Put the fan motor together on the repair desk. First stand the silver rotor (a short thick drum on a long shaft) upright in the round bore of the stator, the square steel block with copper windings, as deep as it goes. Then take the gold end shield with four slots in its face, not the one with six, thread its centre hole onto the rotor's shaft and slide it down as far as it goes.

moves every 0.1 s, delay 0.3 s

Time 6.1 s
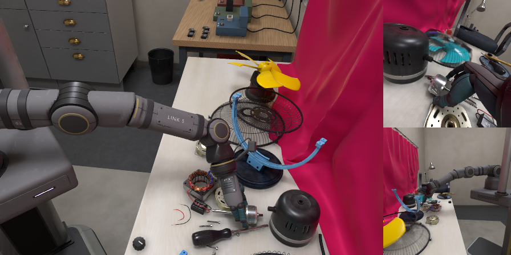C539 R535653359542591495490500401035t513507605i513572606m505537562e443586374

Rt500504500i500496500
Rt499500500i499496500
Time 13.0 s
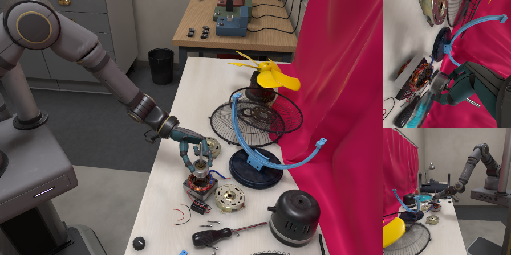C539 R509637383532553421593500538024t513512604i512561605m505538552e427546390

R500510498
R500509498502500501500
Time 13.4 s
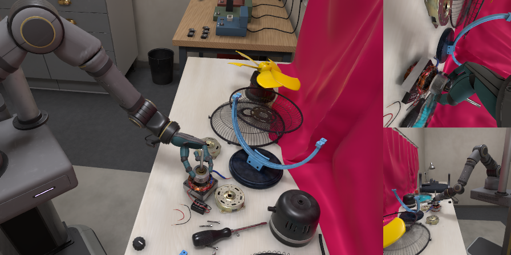C539 R509641383532554422592500538024t512512604i512561605m505538552e429548390

R499507499505500502500
R500507499
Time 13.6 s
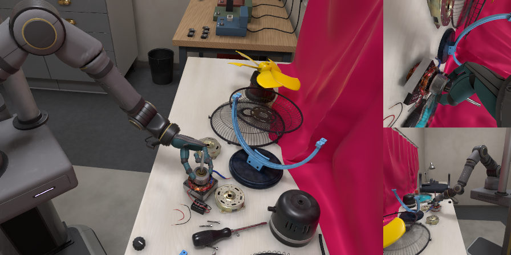C539 R509642382532555423592500538024t512512604i512561605m505538552e429549390

R500507499
R500506499499500500500
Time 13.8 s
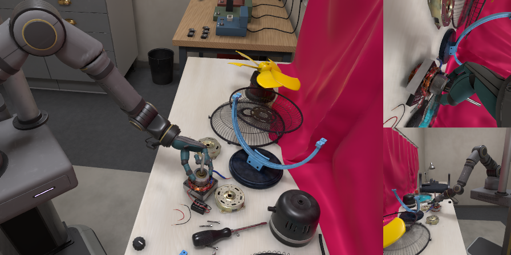C539 R509643382531558425592500538024t512512604i512561605m505538552e430549389

R500505499498500499500
R501503499497500499500
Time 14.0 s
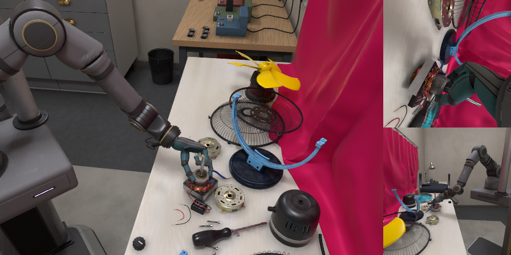C539 R509644382531559425592500538024t512512604i512561605m505538552e430549389

R501503499497500498500
R501502500497500498500t502528493i504473491
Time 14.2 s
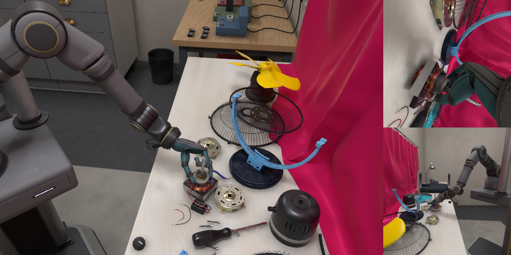C539 R509645382531558425592500538024t512512604i512561605m505538552e430550389

R499502500
R498502499498500499500
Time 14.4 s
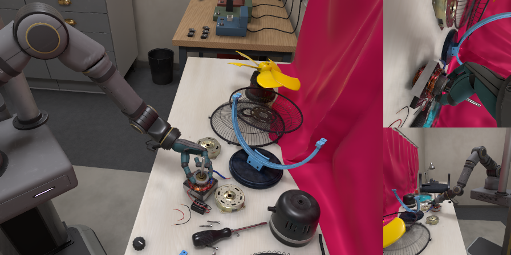C539 R509645382531557424592500538024t512512604i512561605m505538552e431551390

R497502499498500499500
R497502499497500499500
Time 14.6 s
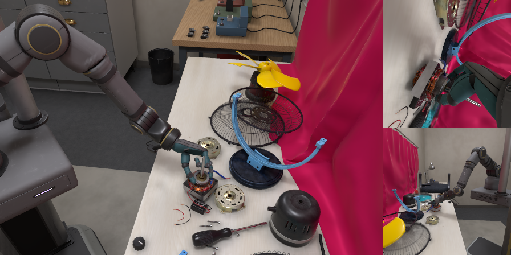C539 R509645382532555423592500538024t512512604i512561605m505538552e431552390

R498502500
hold
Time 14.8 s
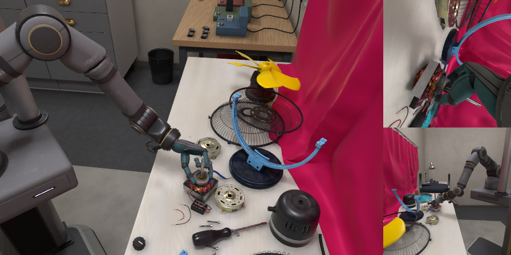C539 R509645382532555423592500538024t512513604i512561605m505538552e431552391

R500502500499500500500
hold
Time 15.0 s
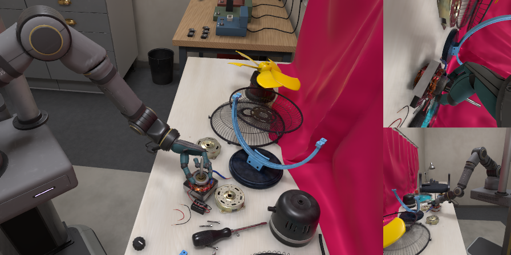C539 R509645382532553422592500538024t512513604i512561605m505538552e431552391

hold
R500501500
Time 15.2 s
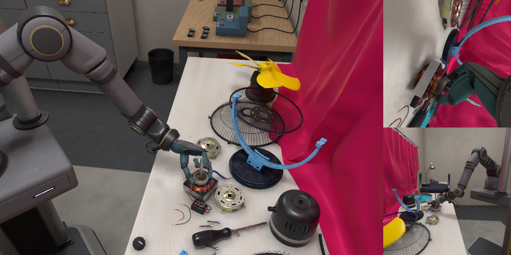C539 R509646382533553421592500538024t512513604i512561605m505538552e431553391

hold
hold
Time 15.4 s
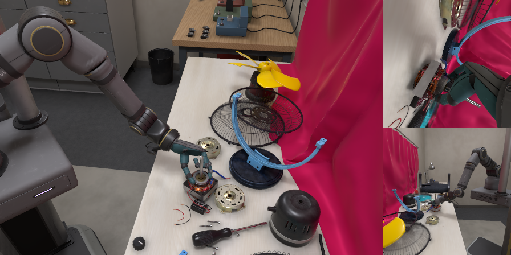C539 R509646382533552421592500538024t512512604i512561605m505538552e431553391

R500502500t502522495i504479494
Rt500507499i501493499
Rt500499500i500501500
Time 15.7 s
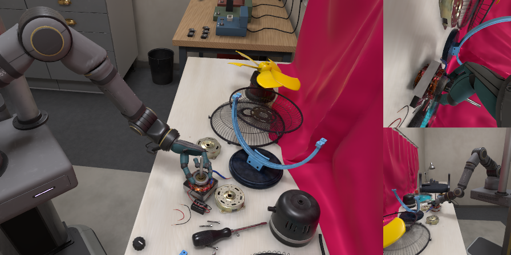C539 R509646382533552421592500538024t512512604i512561605m505538552e431553391

Rt499499500
Rt499499500i500503500
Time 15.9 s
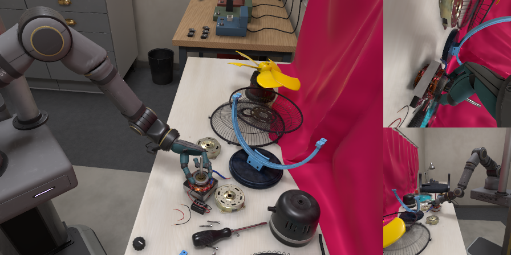C539 R509645382533552421592500538025t513512604i512561605m505538552e431553391

Rt500498500i500504500
Rt500495500i500509500m500500502
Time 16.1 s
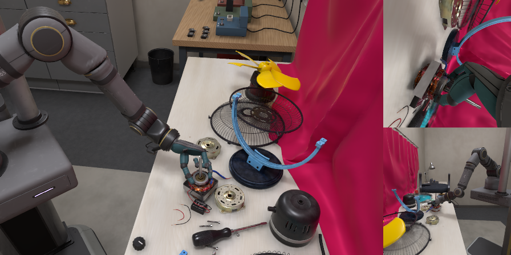C539 R509646382533552421592500538026t512511604i512561605m505538552e431553391

Rt500497500i500512500m500499505
Rt500499500i501513500m500498506
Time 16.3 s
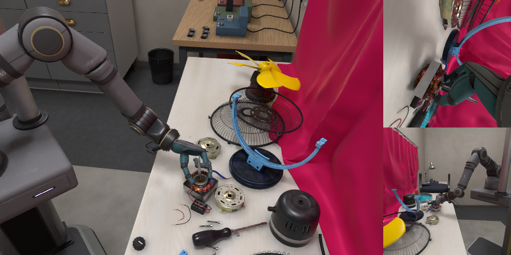C539 R509646383533552421592500538027t512510604i512561605m505538552e431553391

Ri502511500m500499506
Rt501501500i502509500m500500505
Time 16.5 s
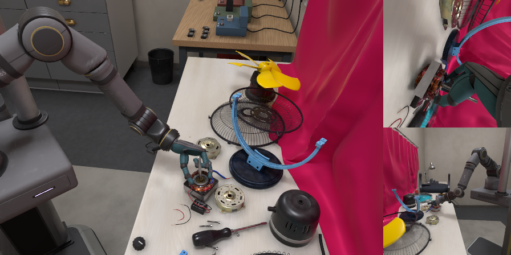C539 R509646383533552421592500538031t512507604i512564605m505537554e431553391

Ri502509500
Rm500500502
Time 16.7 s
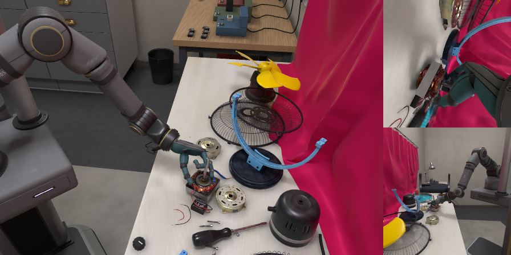C539 R508646383533552421592500538032t512507604i512568605m505536558e431553391

Rt500501500
Rm500500501
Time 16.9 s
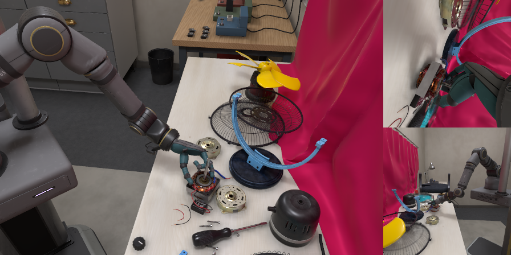C539 R508646382533552421592500538032t513508604i512569605m505536561e431553391

hold
hold
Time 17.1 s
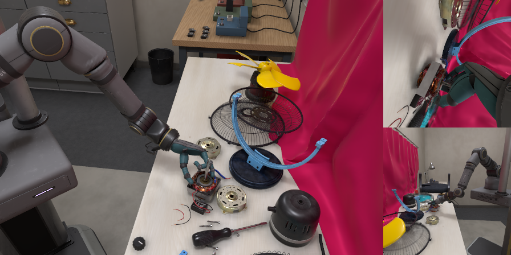C539 R508645383533552421592500538033t513508604i513571605m505536562e431553391

R499494504i502505500
R496487511
R493480524501500501500
R492479537503501501500t500496500i499502500
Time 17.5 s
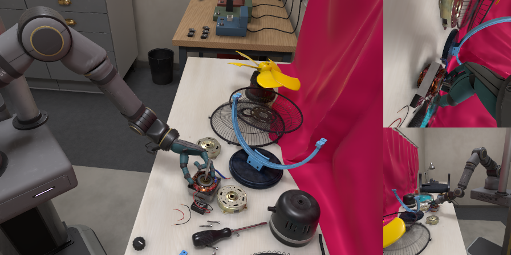C539 R508645383533552421592500538033t513509604i513572605m505536562e431553391

R498487552509502503500t500490500i498505500
R506496562515503505500t500485500i498509500
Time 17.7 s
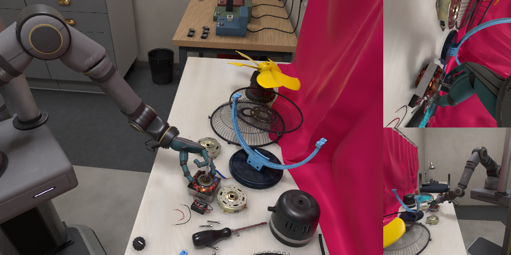C539 R508643385533553421592500538035t513509604i514576605m505536562e429551392

R514504567519504507500t500484499i499512499
R518508568522505508500
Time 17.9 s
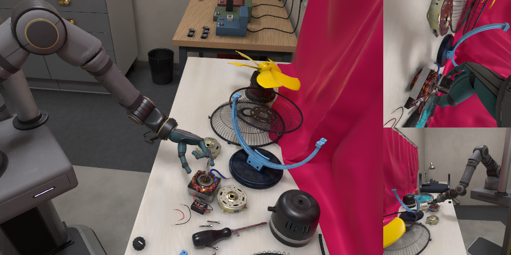C539 R507640392532555422593500538039t513506605i513577605m505536562e428549393

R518509563521505508500
R517508555519504507500
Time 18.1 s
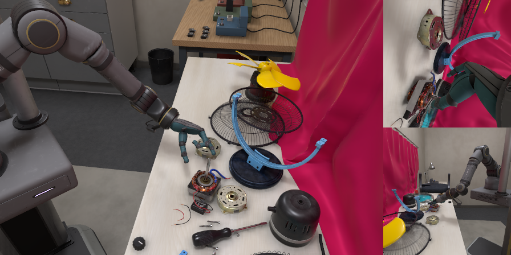C539 R508640402528563427593499536054t512495605i512585605m505536562e428551394

R513507543515503505500
R510505531512502504500
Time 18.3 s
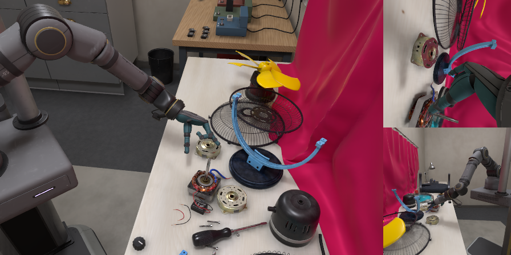C539 R511642413523571434595500533059t513490604i512587604m505536562e430555395

R506504519
hold
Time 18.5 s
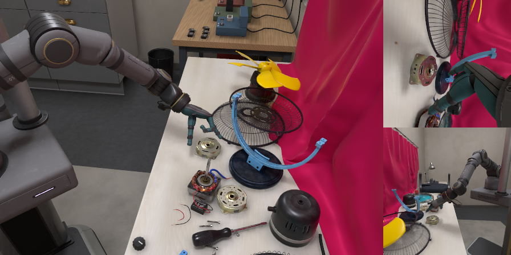C539 R513643421519578440595500531060t512490603i512587604m505536562e432560396

hold
hold
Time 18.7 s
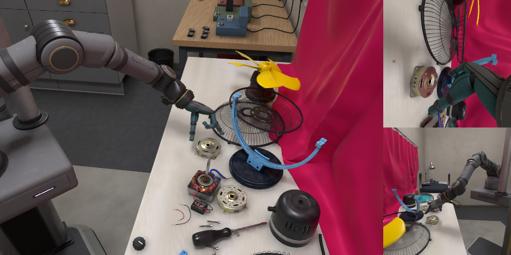C539 R514643425517581444595501530060t512490603i512587604m505536562e433563396

hold
hold
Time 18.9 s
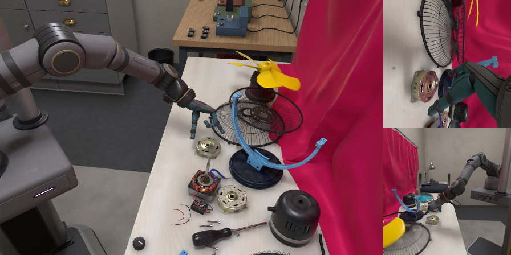C539 R515644426517582445595501530060t512490603i512587604m505536562e433563396

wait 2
Ri501502500m500500501
Ri502502500m499501512
Ri504501500m498510529
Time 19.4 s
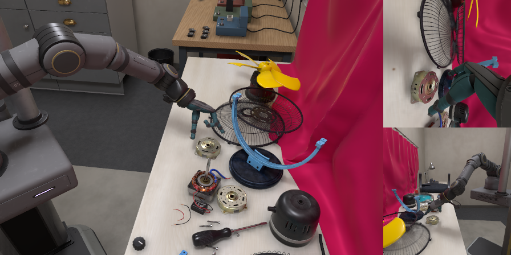C539 R515644426517582445595500530060t512490603i512587604m505536562e433563396

Ri504501500m498535540
Rm499547531
Ri502501500m500540515
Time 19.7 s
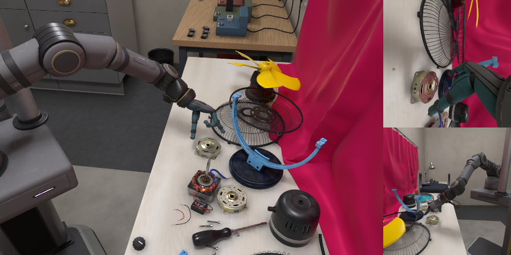C539 R515644426517582445595500530060t512490603i514589604m505536569e433563396

Rm500525502
Rm500512499
